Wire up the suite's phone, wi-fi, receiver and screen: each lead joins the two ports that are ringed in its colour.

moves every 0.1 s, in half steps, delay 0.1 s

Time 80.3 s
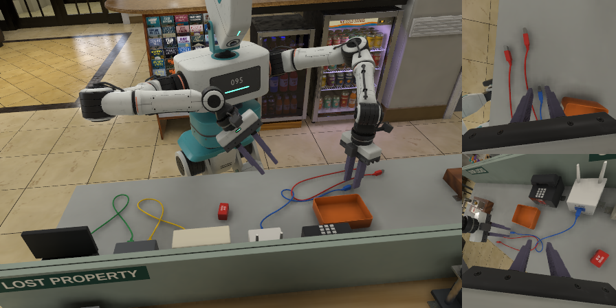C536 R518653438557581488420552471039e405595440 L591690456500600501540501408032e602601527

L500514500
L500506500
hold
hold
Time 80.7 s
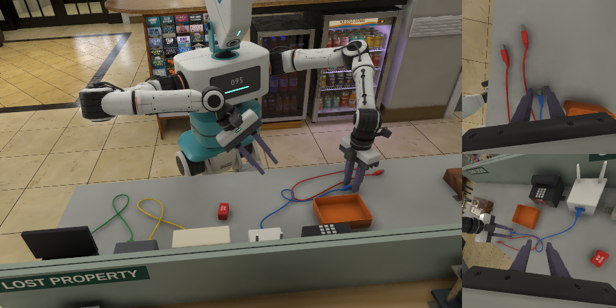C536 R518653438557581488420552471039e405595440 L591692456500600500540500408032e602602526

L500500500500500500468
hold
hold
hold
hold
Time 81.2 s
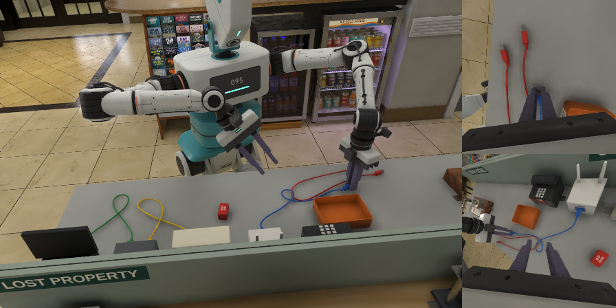C536 R518653438557581488420552471039e405595440 L591692456500600500540500408011e602602526

hold
L498494499
L497484498
L491464495497502501500
L483442490496506500500e495470509
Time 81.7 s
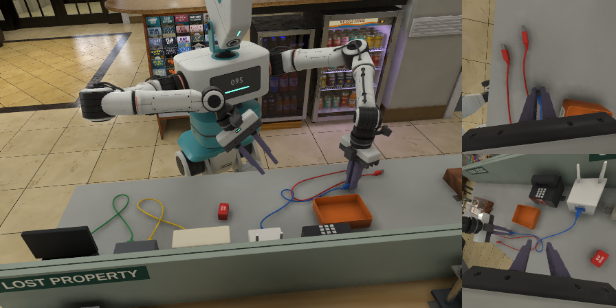C536 R518653438557581488420552471039e405595440 L591690456500600500540500408011e602601527

L470424483488512500500e496460516
L457412478478522502500e502460529
L447406472471532506500e509470540
L440406468466542508500e513480542
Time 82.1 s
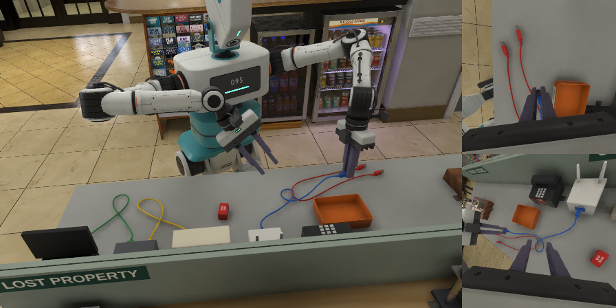C536 R518653438557581488420552471039e405595440 L583673452499599488528489405011e602594531

R501494498 L433416464462548510500e517496539
R505482496 L426430460461550517500e519512531
R511464493 L420450454460554521500e520532518
R519444488 L415470451458560525500e520552505
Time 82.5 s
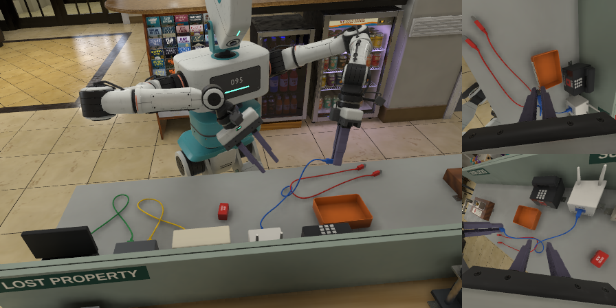C536 R519650438557581488420553471039e405594440 L568656444481591464496463407011e605592539

R525440484 L410482451458562529500e517572487
R530448485 L409486450461564533500e506584465
R531470486 L412490452465564533500e491584444
R529496486 L417490455470560533500e475582431
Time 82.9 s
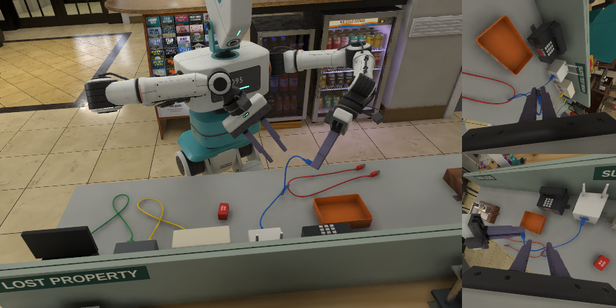C536 R525638434557581488420552471039e410589440 L549652433444571458468434432011e608606535

R523512492 L433492464475548527500e466568430
R515516497 L454494476483534518500e468542447
R508512498 L475496488490520510500
hold
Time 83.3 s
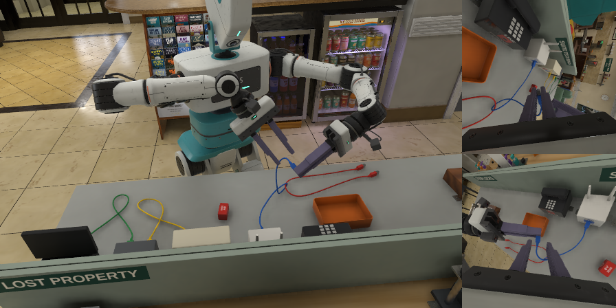C536 R529641433557581488420552471039e415589439 L536650426421553470463419455011e601620521

hold
hold
R507510499499498502500
R516518496501494503500
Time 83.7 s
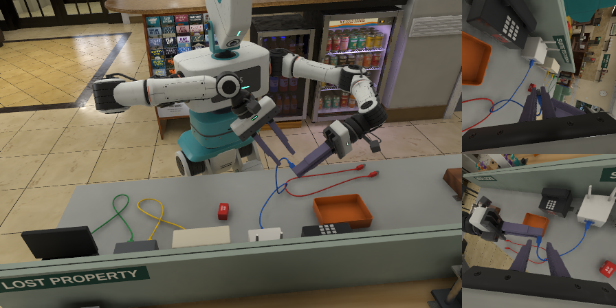C536 R529641433557581488420552471039e416589438 L536650426420552471463418456011e600621520

R524526495501494503500
R526528494499496502500e526502494
R520526498
R513518498
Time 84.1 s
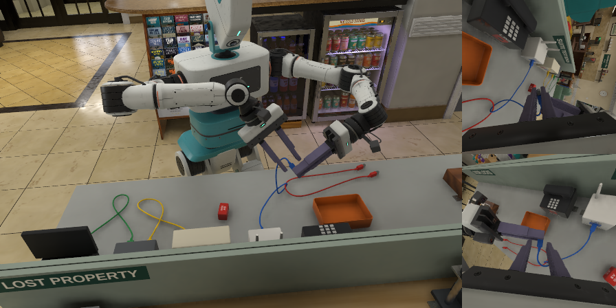C536 R534647432556582490420551468039e421590437 L536650426420552471463418456011e600621520

R505510499
hold
R500500500
R500500500500500500461
hold
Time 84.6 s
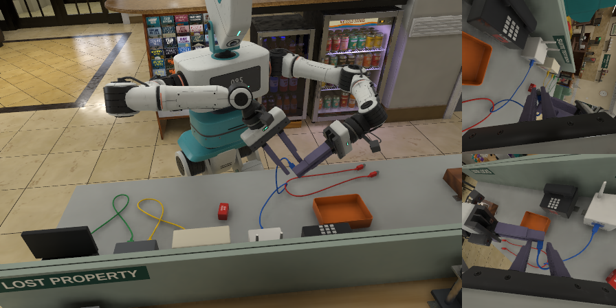C536 R535649432556582490420551468039e423591437 L536650426420552471463418456011e600621520

hold
hold
hold
hold
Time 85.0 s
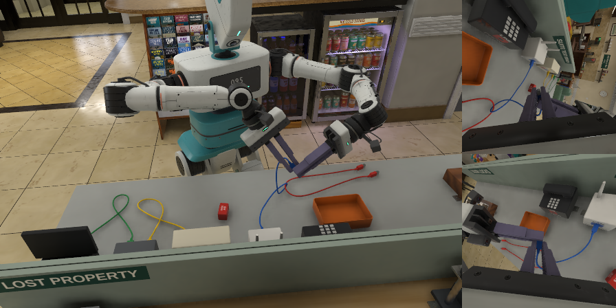C536 R535649431556582490420550468014e423591436 L536650426420552471463418456011e600620520

hold
hold
L497502501500500500517
hold
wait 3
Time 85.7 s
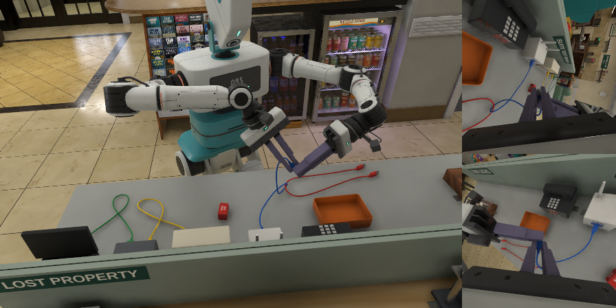C536 R535649431556582490420550468014e423591437 L536650426420552471463418456011e600621520

hold
L504498500
L512492502
L520486509501500498500e503504506
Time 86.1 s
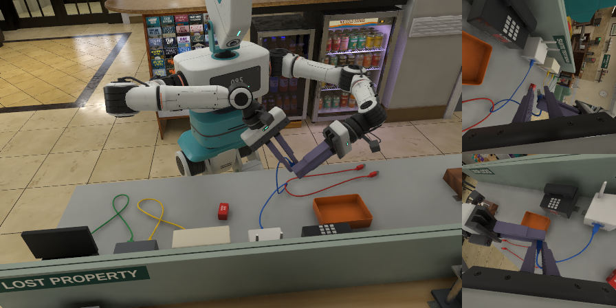C536 R536649432556582490420551468014e423591436 L536650426420552471463418456028e600621520

L525486517506498494500e507498511
R492500498499502502500 L516498525511494485500
R481502494496504502500 L496512532517490475500
R460506486492508507500 L472530537522488466500
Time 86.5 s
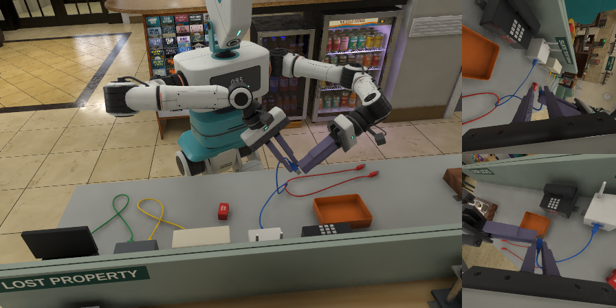C536 R535649431556583490420550468014e422590437 L540648429423558471460422452028e602619523

R434504467487514511500 L455548543526490459500
R410502448480522514500 L457556547526494462500e479444481
R393498430475528516500 L472556549524498470500
R378496415471534518500e436482528 L497552549520504477500
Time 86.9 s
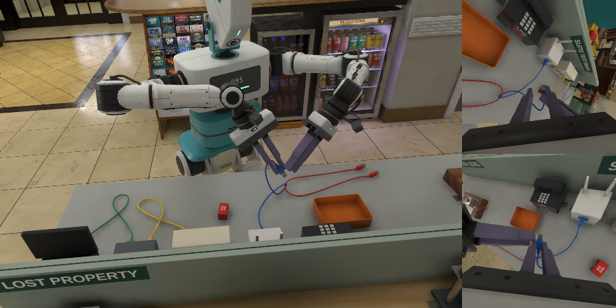C536 R524652433549586486416543467014e416589438 L531651433442576470451439438033e600607521

R500500500500500500500 L500500500500500500500
L483452461486498513507
hold
hold
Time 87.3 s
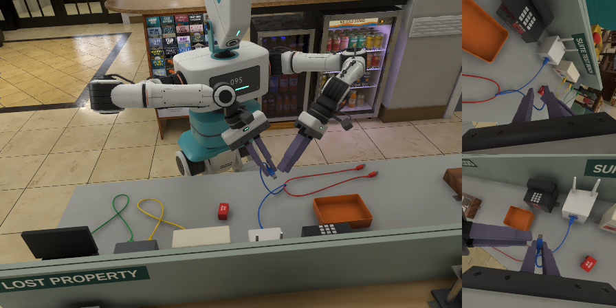C536 R520653433546587482414539467014e414589439 L528652433445578470451441436028e599606520

L496500500500500500500
L500502500
R500500500
R485502494496504502500
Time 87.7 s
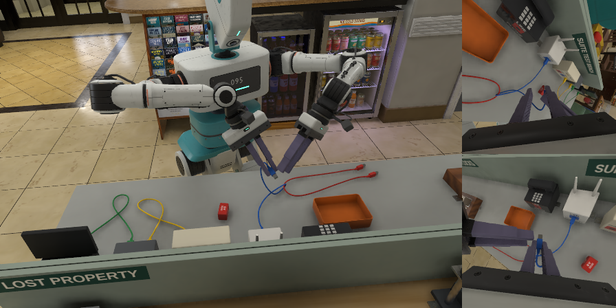C536 R520653433547586483415540467014e413589439 L528652433445578470451441436035e599606520

R468506484493508505500 L500500500
R442510472488512509500
R416516461485518514500 L500502500501500498493
R398518453480520519500e452498519 L501506505504498493500
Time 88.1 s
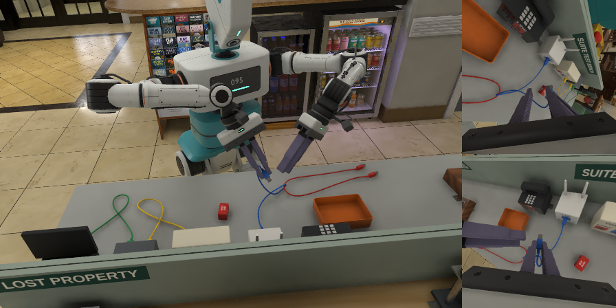C536 R513654429543587476412535469014e409589440 L528652433445578470451441436035e599606520

R391520449478522522500e452500519 L505510512509496484500
R391526449479522520500e458508517 L507518520516496477500
R394536451481520521500e463516513 L509524524519494471500
R401552455484518521500e471524506 L507520520518494473500
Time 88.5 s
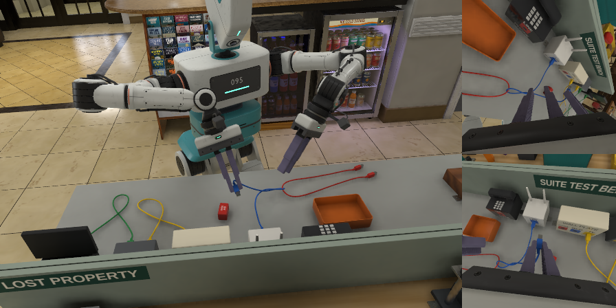C536 R487660418523586455403516481014e396592445 L529655436456587476446453430028e595600517

R414566458485516519500e478534499 L505514515512496479500
R432574461487514515500e487546490 L505508507507498488500
R451574465491510511500e491558488
R472566472496504507500e497550489
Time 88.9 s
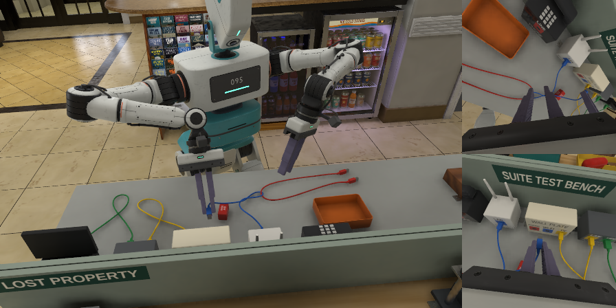C536 R471673410508583445401504490014e393598444 L530658438468593481443466426028e591596515

R488552477498502503500e499536490
R499530486e504516493
R500514491
R502506497
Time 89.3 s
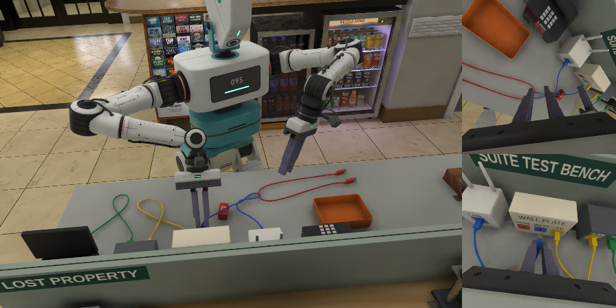C536 R467684405504583444400500493014e393606442 L530658438469593482443466425028e591596515

hold
R500500500
hold
hold
R501498494
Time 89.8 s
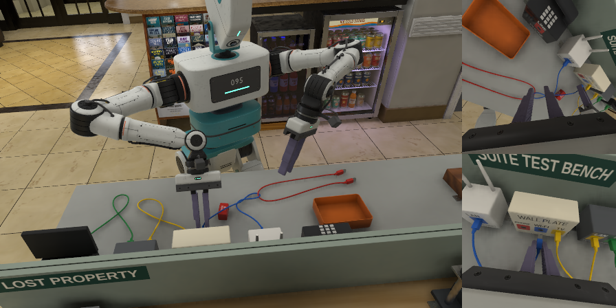C536 R467685404504583444400500493014e393607442 L530658438469593482443466425028e591596515

R501498489500498500500
R502498485
R501498482
R503498479
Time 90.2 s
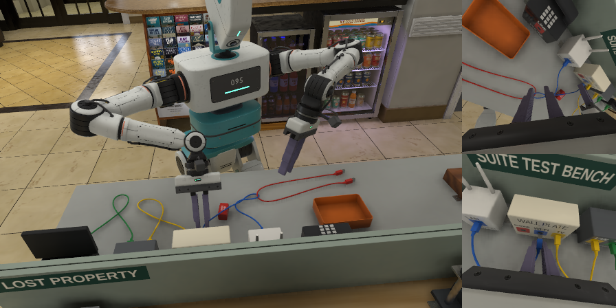C536 R468684402505583444400500492014e393607442 L530658438469593482443466425028e591596515

R502500476498500499500
R502500471
R501500466497500501500
R502500460496500500500
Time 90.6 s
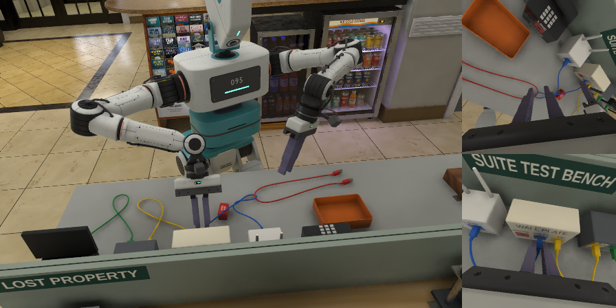C536 R468684399505583445400500492014e393607442 L530658439469593481443466426028e591596515

R502500460
R503500463
R502500464
R501500473 L500504496
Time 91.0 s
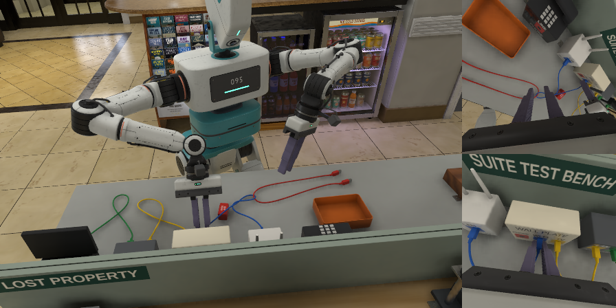C536 R468684398504584445400500492014e394607442 L530658439469593481443466426028e591596515

R501500482494500499500
R499500493
R499500502e499496502
R501500503498500499500
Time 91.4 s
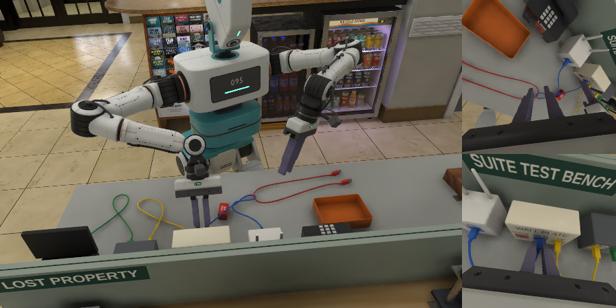C536 R468684398505583444400500492014e393607442 L530658439469593481443466425028e591596515

hold
hold
R499500502500500500514
hold
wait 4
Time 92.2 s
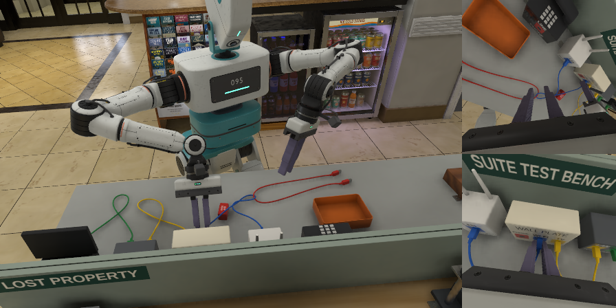C536 R468684398505582443400501492014e393606442 L530658439469593482443466425028e591596515

hold
hold
R501498503 L503500499500502500540
R501494507 L513504498501508498540
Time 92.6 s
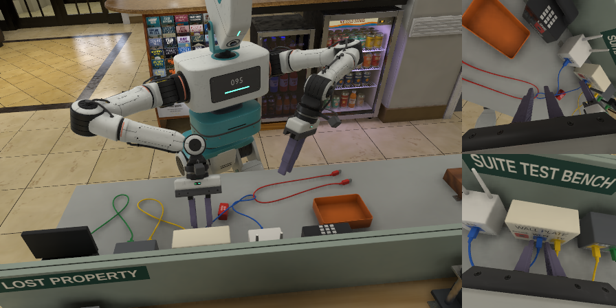C536 R468684398505582443400500492028e393606442 L530658439469593482443466426028e591596515

R499486513 L526510494503514495540e493502492
R496472523 L547518490507526488540e485506482
R493458533500500500512 L571524485507536483540e482514476
R488438533 L589532482506546478521e476518470
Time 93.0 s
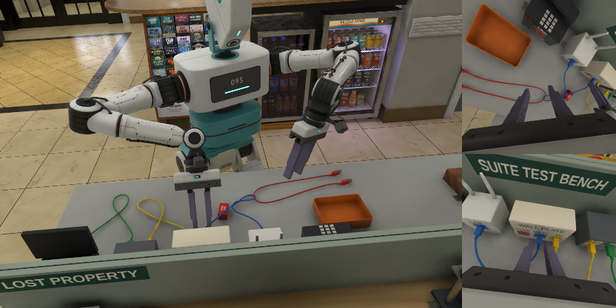C536 R468680402505582443400501492028e392605443 L538661437472595489430472434060e590597513

R487420527 L597534479504552472500e469514469
R485414519 L592532481502554471500
R484418512 L583528483500554472500
R486436508 L569524484498546478500
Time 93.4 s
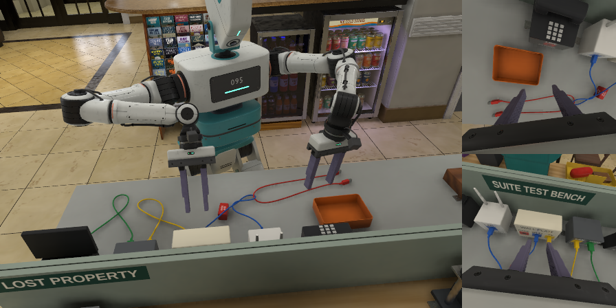C536 R464660408505582443400501492040e386601448 L560668432491600500405491470070e583602505

R491454504 L556518486497534482500
R495472501 L543514490497520489500
R497484501 L532512493499510495500
R498492499 L521508496499504497500
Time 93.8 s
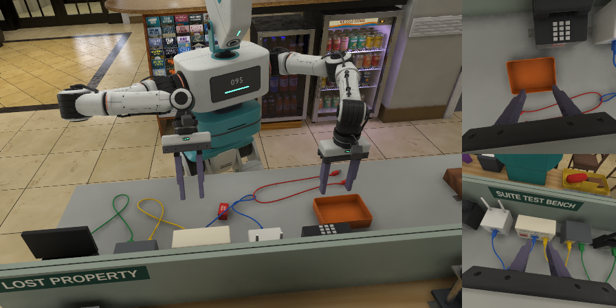C536 R463654409505582444400501492040e384600450 L569671430499600500401499487070e582603504

L513504498
hold
L501500498
hold
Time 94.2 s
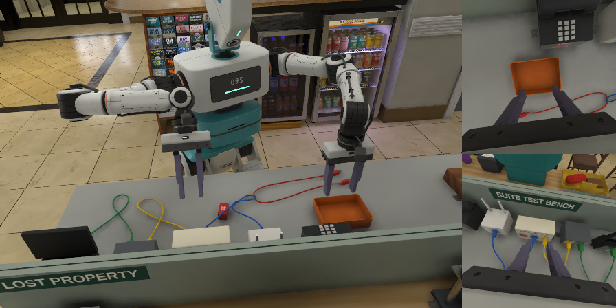C536 R463653408505582443400501492040e384600450 L571672430500600500401500488070e582604504

hold
L500500500
hold
L500502500
L502518501500502500500
L505536503
L505554503500502500500e508520502
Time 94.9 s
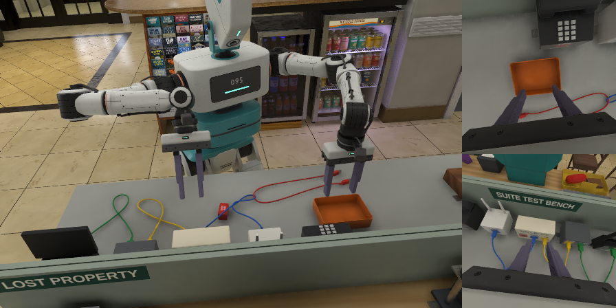C536 R463653408505582443400501492040e384600450 L572675430500600500401500489070e583606504

L504562505500504500500e508522502
L501554510e512520507
L499540518e518512513
L499520527
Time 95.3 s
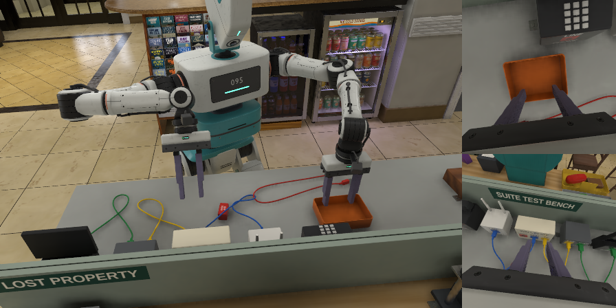C536 R463653408505582443400501492040e384600450 L572686431500600500400500491070e584610505

L497508533
L498502536
L498500536
L498498531
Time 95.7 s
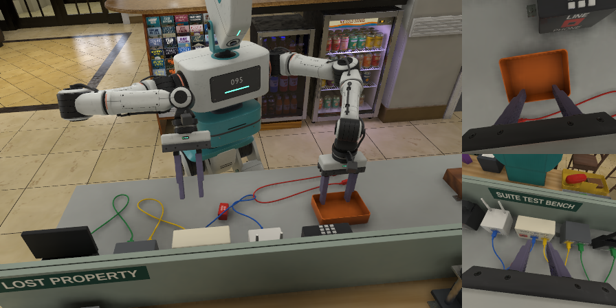C536 R463653408505582443400501492040e384599450 L572689438500600500400500491070e590609510

L498498524
L500494509
L500484496
L500456491
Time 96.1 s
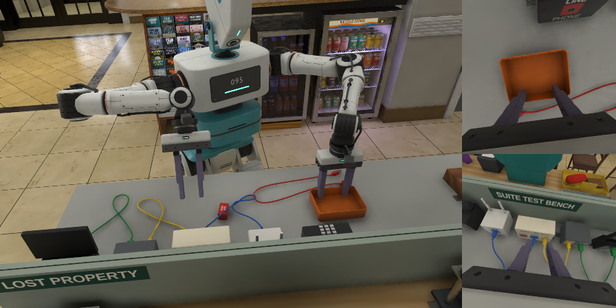C536 R463653408505582443400501492040e384599450 L572688442500600500400500491070e593608513

L501432494e491466500
L501428498e492462502
L500440500e494470503
R500500500 L500466500
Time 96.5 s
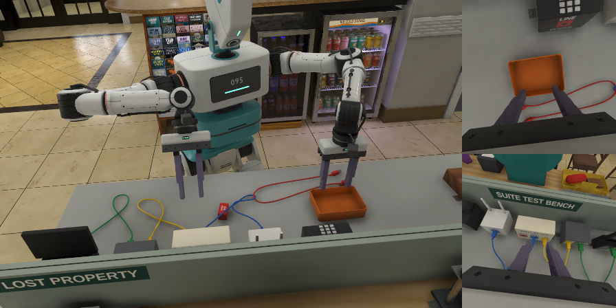C536 R463653408505582443400501492040e384600450 L572674441500600500400500491070e592601514

hold
L500500500
hold
hold
R512502507504498498500 L502500504500490500474
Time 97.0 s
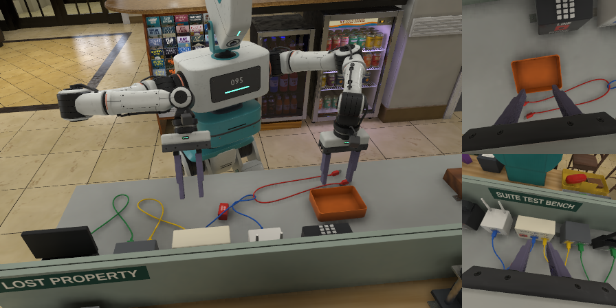C536 R463653408505582443400501492040e384600450 L572671441500600500400500491070e592601514

R530504517506494494500 L508500509500478500500
R555506529510490487500e518486492 L516500516500462500500
R576510541514486483500e523484488 L522500522500448500500
R591512550521484480500e530486483 L525502528500436500500
